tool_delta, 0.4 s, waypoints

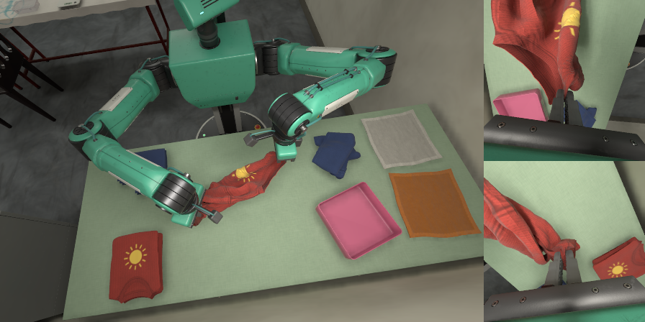R -176 657 127, 0 100 0, -29 0 -96, 7. L 78 603 283, 0 100 0, -8 0 100, 4. Base. Camera 947, -6 91 40, 100 6 0

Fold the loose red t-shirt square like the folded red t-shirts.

R468528463499500518499 L486454481501499496496 B500500500
